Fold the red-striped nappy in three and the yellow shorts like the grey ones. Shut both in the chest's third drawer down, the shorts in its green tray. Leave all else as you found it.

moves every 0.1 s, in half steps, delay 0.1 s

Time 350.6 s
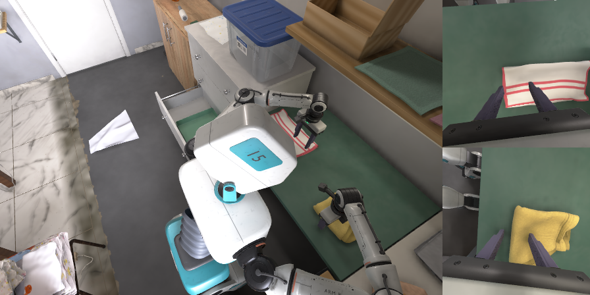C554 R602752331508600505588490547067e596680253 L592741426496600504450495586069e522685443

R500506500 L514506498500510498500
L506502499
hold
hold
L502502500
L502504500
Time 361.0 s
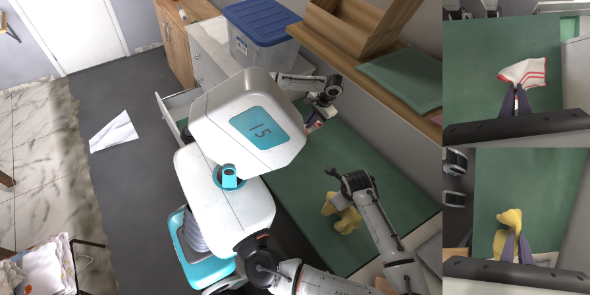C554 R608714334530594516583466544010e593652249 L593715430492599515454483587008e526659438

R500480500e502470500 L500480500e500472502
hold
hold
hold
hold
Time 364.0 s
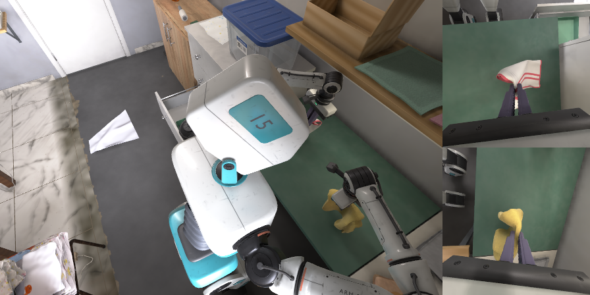C554 R608710334530594516583466544010e593646249 L590712429492599515454484587008e524654440

L477500493498500498500
L475500491498498498500
L470496490496498499500
L468486490496498499500
L471476492496498499500
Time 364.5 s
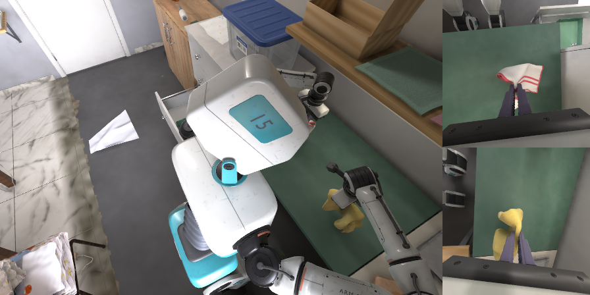C554 R608710334530594516583466544010e593646249 L583712427495599512452487587008e518655446

L473470492496496501500
L473466492498494500500e479472507
L474466489498494498500e475462506
L474464489496492499500e475474508
L476464489494490499500e481482507
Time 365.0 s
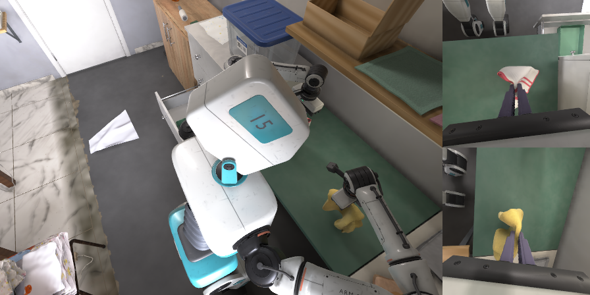C554 R608710334530594516583466544010e593646249 L575703424496600509448490585008e511650449

L479464491496486499500e480480505
L481462491495482497500e480476503
L483462490495478497500e478472501
L484462490495474497500e480474501
L485466492495472497500e482484502
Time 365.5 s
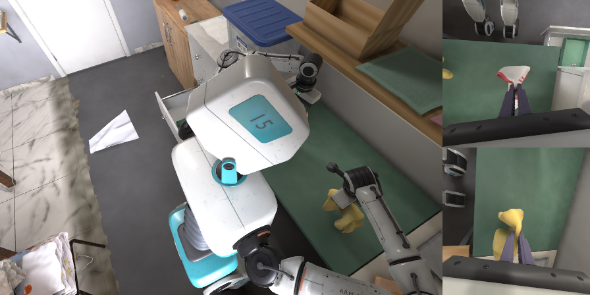C554 R608710334530594516583466544010e593646249 L570693422498600504434496575008e505643450

L485472492495472497500e482488502
L487478492496472499500e484488502
L487484494498472498500
L487490492498472500500
L487494492500472500500
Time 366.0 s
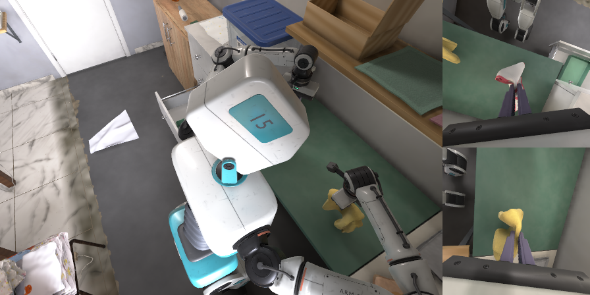C554 R608710334530594516583466544010e593646249 L566686419500600500416500555008e501639451

L487496494500472500500
L487498494500472500500
L489500491500472500500
L491500491500472500500
L491498493500472500500
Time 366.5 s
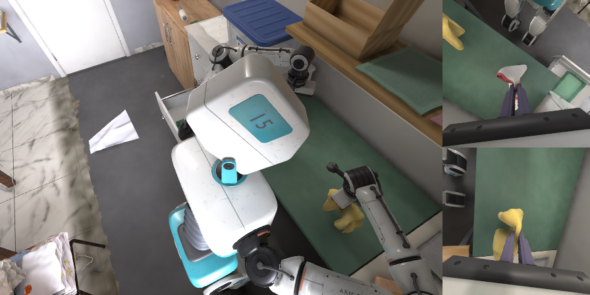C554 R608710334530594516583466544010e593646249 L562686417501600500405500530007e498639451

L491498493500472500500
L491500493500470500500e490490499
L491500493498470500500e490488497
L491500493498472500500
L491500493500474500500
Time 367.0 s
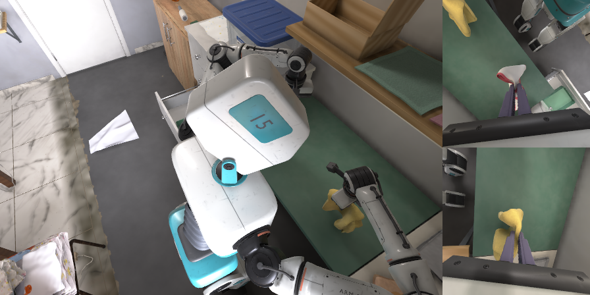C554 R608710334530594516583466544010e593646249 L560686415501600500400501505007e496637451

L491500493500474502500
L493498495500476502500
L495498495500478500500
L495500495500482500500
L495500497500484500500
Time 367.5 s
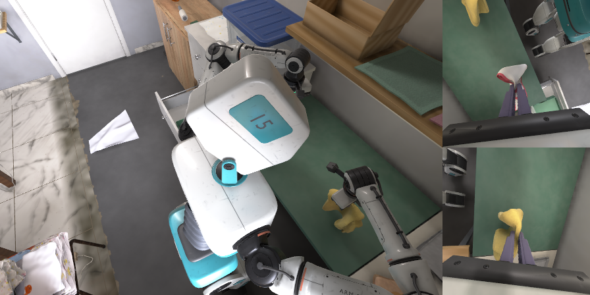C554 R608710334530594516583466544010e593646249 L558685413500600500402501479007e495635451

L495500497500486500500
L495500497500488500500
L498500498500490500500
L500500498500492500500
L500500498500494500500
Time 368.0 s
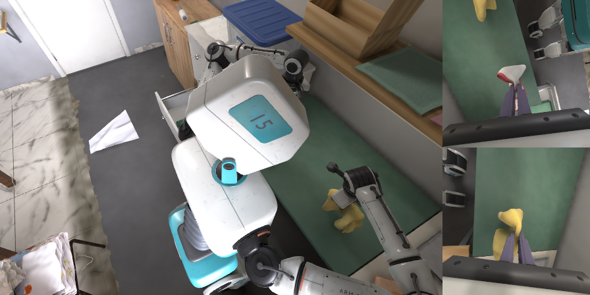C554 R608710334530594516583466544010e593646249 L557686413501600500406501467007e494635451

hold
hold
hold
hold
hold
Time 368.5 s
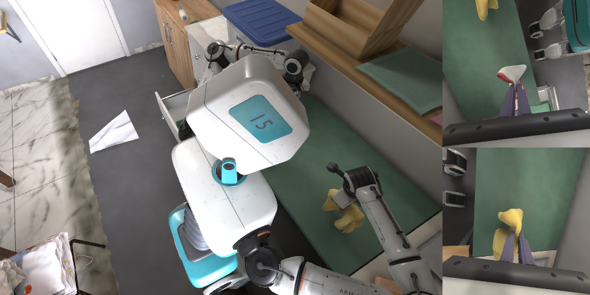C554 R608710334530594516583466544010e593646249 L557686413501600500406501466007e494635451

hold
hold
hold
hold
hold
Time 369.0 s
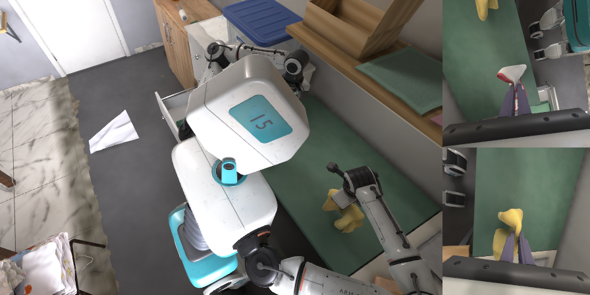C554 R608710334530594516583466544010e593646249 L557686413501600500406501466007e494635451

hold
hold
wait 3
B500500501
B499500506
B498500515
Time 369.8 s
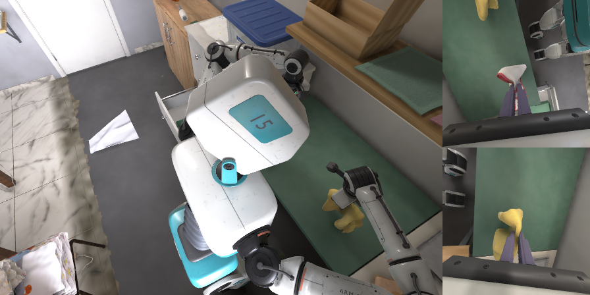C554 R608710334530594516583466544010e593646249 L557686413500600500406501465007e494635451

B497500524
L496500503 B496500533
R498500502 B496500541
B495500549
L500500500500498500500 B493500556
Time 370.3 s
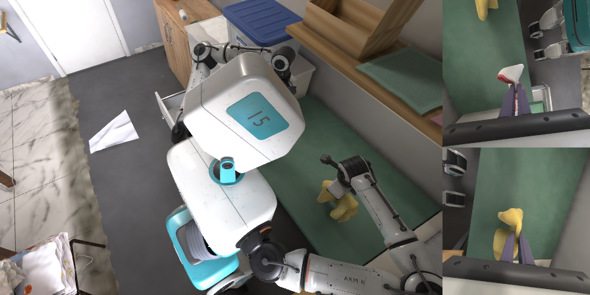C554 R605710346528594519578466553010e599646260 L546686419500600500410501456007e479635450

B492499562
B492499567
B492499571
R500500502 B492500575
R500498502502498500500 L498498500 B491500578
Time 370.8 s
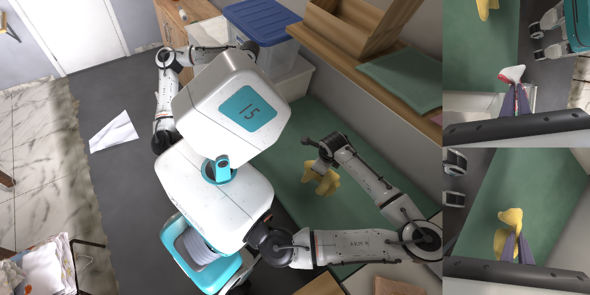C554 R593710372523594525563466570010e608646287 L518686428500600501424501435007e445635443

B491499579
B491499579
B491499578
B491499576
B492500572
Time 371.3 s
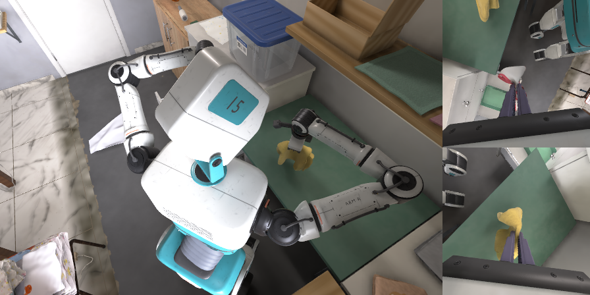C554 R570710400514594531538466586009e610646322 L481686430500600501448501415007e408635422

R500500498 B492500568
B493499564
B493499558
L502500500 B494500551
B495500543
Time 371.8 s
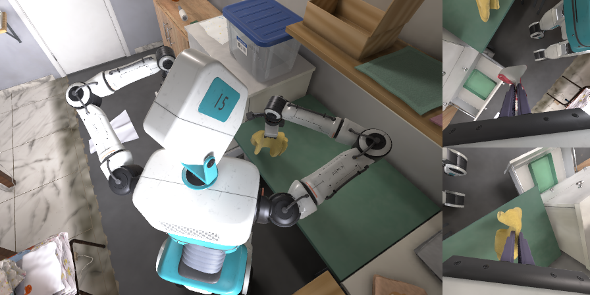C554 R544710416505594534514466593009e603646352 L450686422500600501471501404006e382635396

B496500536
R502500500 B497500527
L502500500 B498500518
R504498499500502500500 B499500509
B500500505
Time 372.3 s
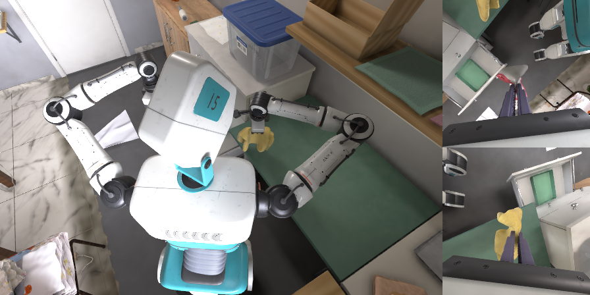C554 R530710421501594534503466594009e597646365 L437686416500600501484501401006e372635381

B502500508
B504500516
R498500500 B506500525
B508500533
R498500500 B510500541
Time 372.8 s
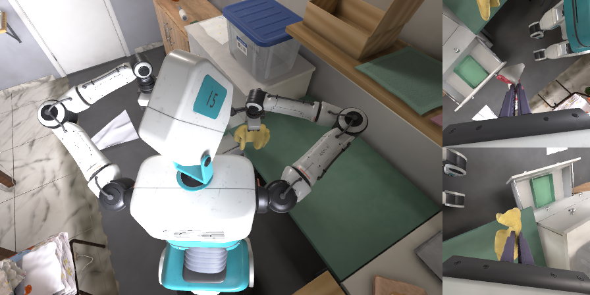C554 R525710425500594534499466594009e594646373 L432686415500600501489501401006e369635377

B512501548
R498500500500498500500 L498500500 B513501554
B514501560
B515501565
B517501570
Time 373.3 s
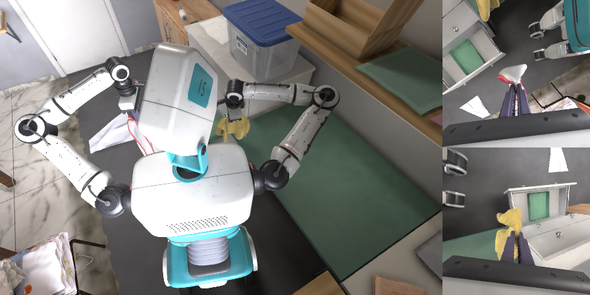C554 R502710439493594533480466592009e580646401 L412686411500600501508501400006e358635362

R498500500 B518501574
B518501576
L500500498500500500490 B518501578
B519502580
B519502580
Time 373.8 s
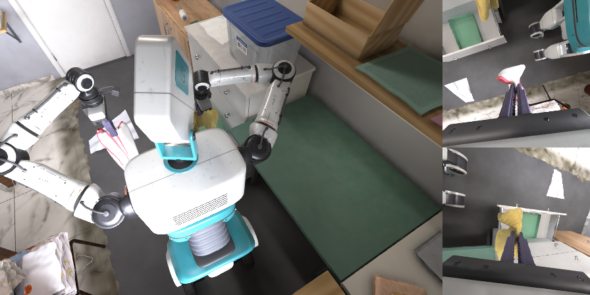C554 R468710450485594530457466584009e549646436 L388686400500600501533501406006e348635335

B519501580
B519501578
B518501576
B517501573
B517501569
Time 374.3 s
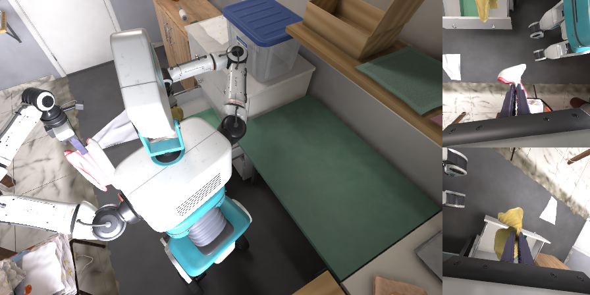C554 R421710450475594523431466565008e507646463 L363686377500600501563501422005e346635305

B516501564
B514501559
B512501553
R502498500 B511501546
B510500539
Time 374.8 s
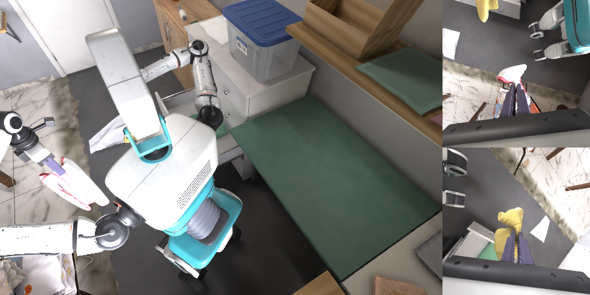C554 R389710441471594517418466546008e469646474 L350686356499600500580501440005e351635282

L500500502 B508500532
B505500524
B503500515
R502498502 L500498502 B502500507
B503500501
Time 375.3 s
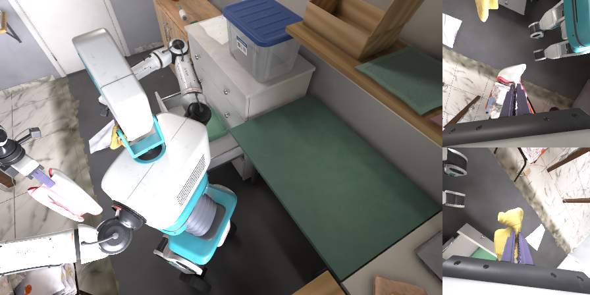C554 R375710434469594513413466537008e451646476 L346686345499600500586501449005e355635272

B507500496
R500500500 B513500492
B520500488
B526500485
B532499482
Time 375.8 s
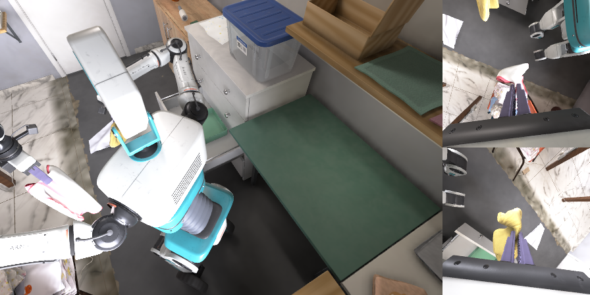C554 R372710438469594514414466538008e449646478 L341685350499600500585501447005e348635277

B538499479
B543499476
B548499473
B552499470
R500500502 B556498468
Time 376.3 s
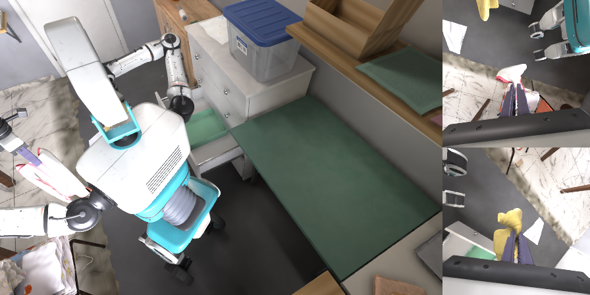C554 R361710456470594517418466545008e441646489 L322685370499600500580501440005e323635297

B560498466
R500500502500502500500 L500500502 B563498464
R500500500 L500500502500502500500 B566498462
B568497461
B570497460
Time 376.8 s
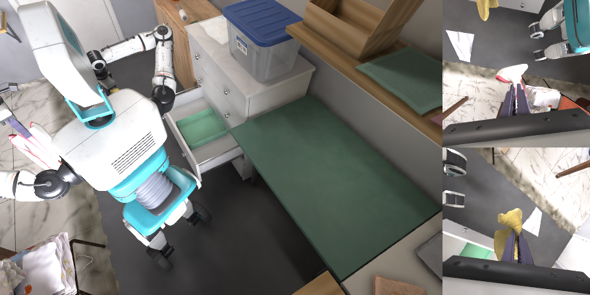C554 R347710484473594521425466557008e431646506 L297685405499600500571501429005e288635332

B571497460
B571498460
B570498460
B570497460
B569497460
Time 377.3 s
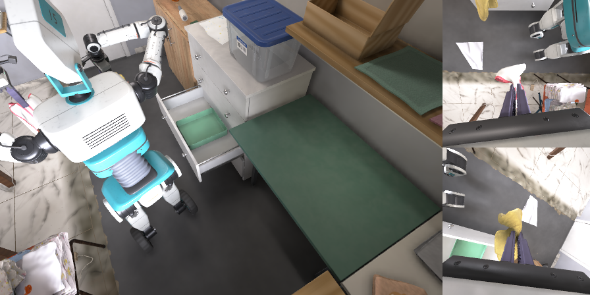C554 R336710520476594525435466568008e422646528 L274686449499600500559501419005e254635378

B567498461
B565498463
B562498465
B558498467
B554498469
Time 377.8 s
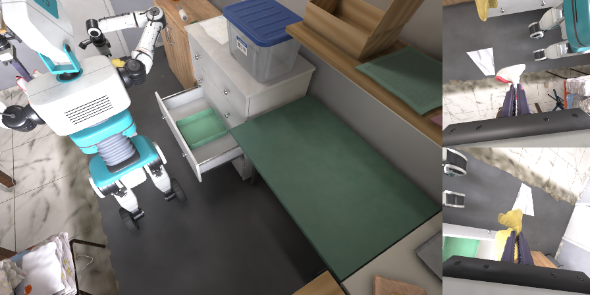C554 R331710554480594528446466577008e418646550 L259686494500600500546501411005e229635427

B551499471
B546499474
B541499477
B535499480
B529500483
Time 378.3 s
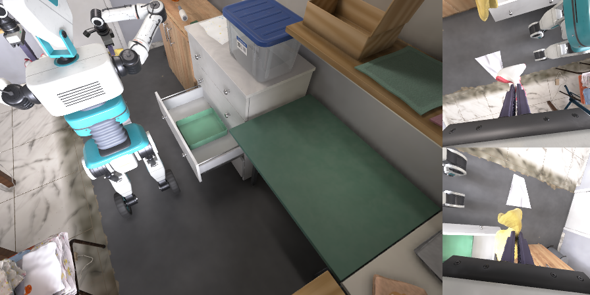C554 R330710580483594530454466582008e416646566 L252686527500600500536500407005e215635464

L499500496 B523500486
R498498498 B517500490
B511500494
B505500497
B502500496
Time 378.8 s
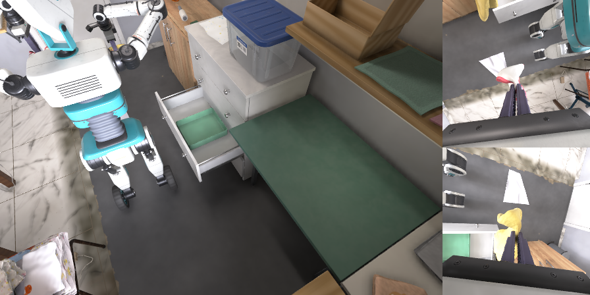C554 R330710591485594530458466584008e416646573 L250686542500600500532501405005e210635480

B501500492
B501500485
L500500502 B502500477
R502500500 B504500469
B505500463
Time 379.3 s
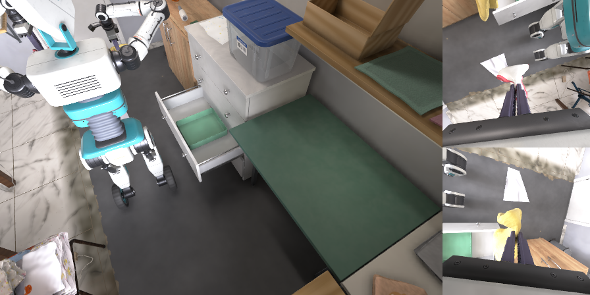C554 R336710592486594531462466586008e420646570 L254686546500600501528501404005e210635487

L500500502 B505500457
R502500500 B505499451
B505499446
B506500441
L502500500 B507500436
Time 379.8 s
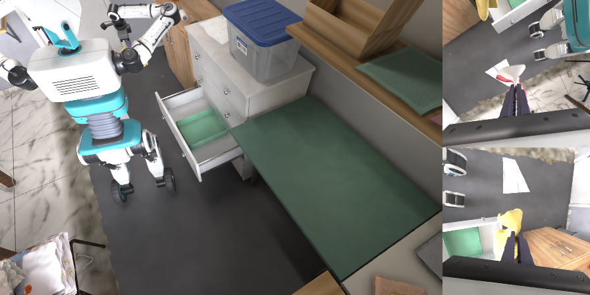C554 R354710592491594533476466591008e436646556 L266686561500600501512501401005e215635511

R500498500 B508500431
B508499428
B508499425
B508499422
B508500420
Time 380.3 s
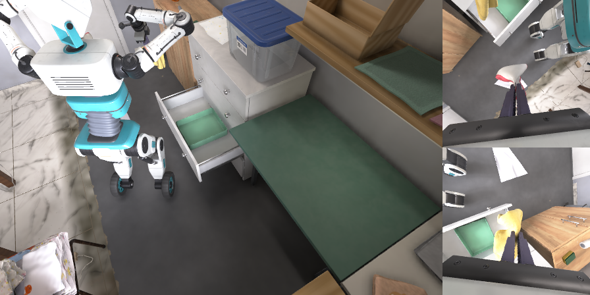C554 R388710586501594534503466594008e454646530 L294686581500600501483501401005e230635546

B508500419
R500500498 L500500500 B508499419
B509499419
B509499419
B508499420
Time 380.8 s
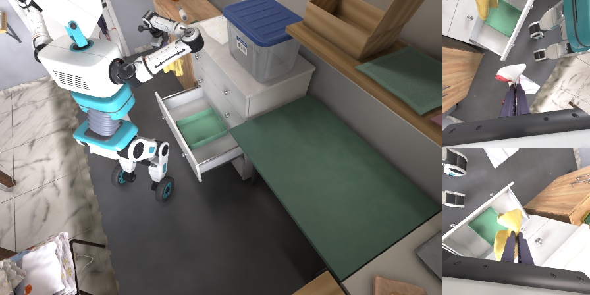C554 R420710569512594532532466588008e466646494 L330686593500600501453501412005e258635580

B508500422
B508500424
B508499427
B507499431
B507500436
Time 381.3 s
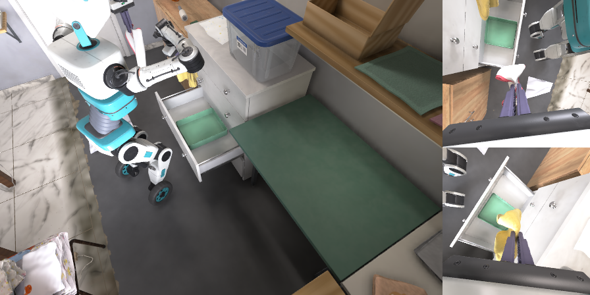C554 R445710543521594527557466575008e466646459 L366686594500600501429501429005e293635603

B506500440
B506500445
B505500451
B504500457
R500498502 B504499462
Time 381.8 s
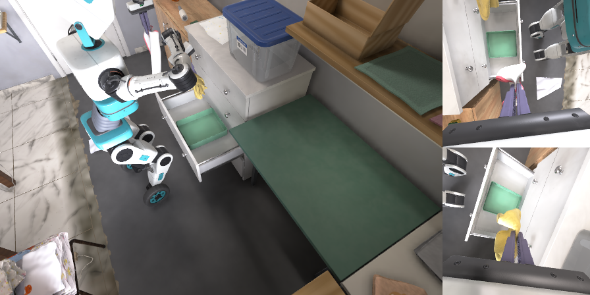C554 R458710520526594522572466560008e460646433 L392686587500600501415501447005e323635612

L498498500 B504499469
B503500476
R498500500 L498500502 B501500483
R496500503 L496500503 B501500490
L498500500
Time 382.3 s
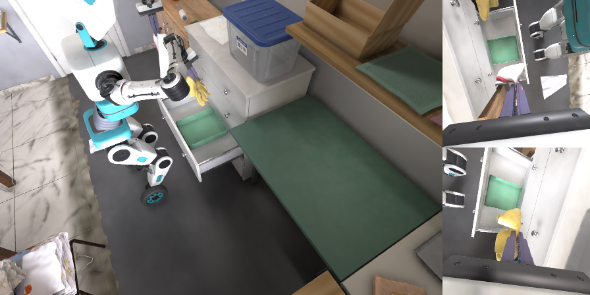C554 R462710508529594519579466552008e454646421 L404686582500600501410501457005e338635614

hold
hold
hold
hold
hold
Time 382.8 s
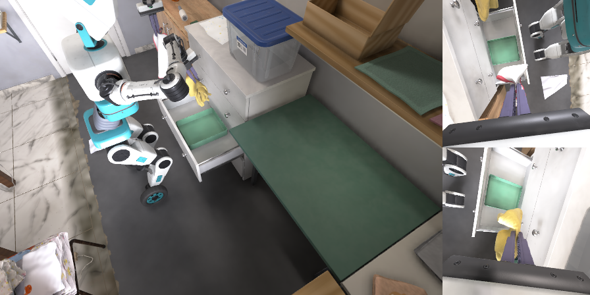C554 R462710507529594518579466551008e454646421 L404686581501600501409501457005e339635614

hold
hold
hold
hold
hold
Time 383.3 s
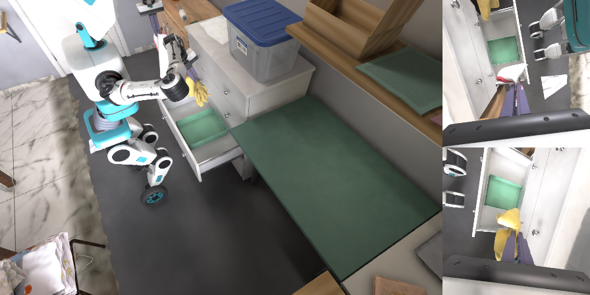C554 R462710507529594518579466551008e454646421 L404686581501600501409501458005e339635614

hold
hold
hold
hold
hold
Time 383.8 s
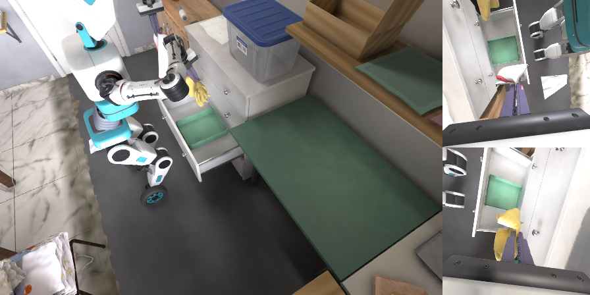C554 R462710507529594518579466551008e454646421 L404686581501600501409501458005e339635614

hold
hold
hold
hold
hold
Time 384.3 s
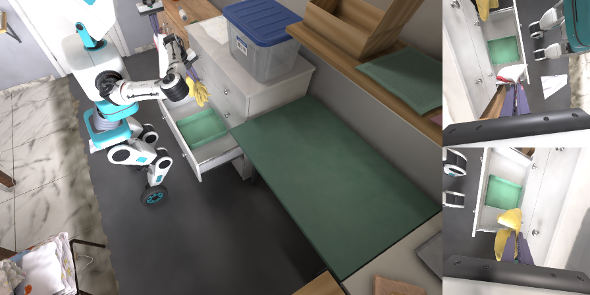C554 R462710507529594518579466551008e454646421 L404686581501600501409501458005e339635614

hold
hold
hold
hold
hold
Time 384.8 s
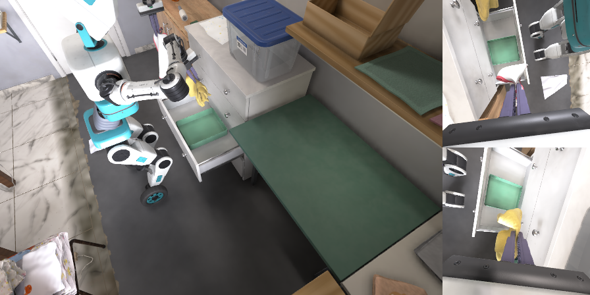C554 R462710507529594518579466551008e454646421 L404686581501600501409501458005e339635614

hold
hold
hold
hold
hold
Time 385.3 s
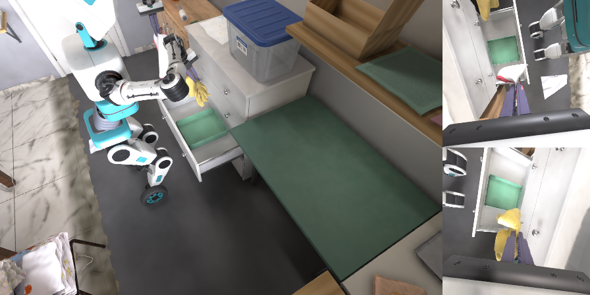C554 R462710507529594518579466551008e454646421 L404686581501600501409501458005e339635614

hold
hold
hold
hold
hold
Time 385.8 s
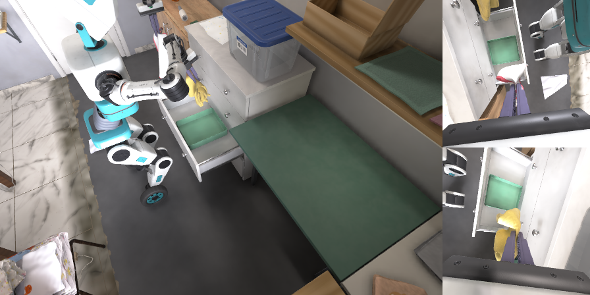C554 R462710507529594518579466551008e454646421 L404686581501600501409501458005e339635614

hold
hold
hold
hold
hold
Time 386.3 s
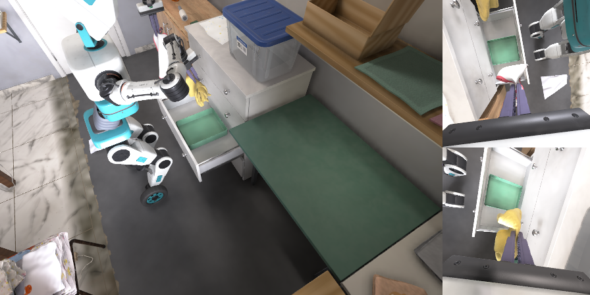C554 R462710507529594518579466551008e454646421 L404686581501600501409501458005e339635614

hold
hold
hold
hold
hold
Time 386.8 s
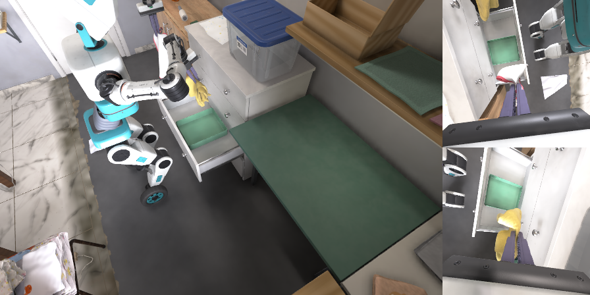C554 R462710507529594518579466551008e454646421 L404686581501600501409501458005e339635614

hold
hold
hold
hold
hold
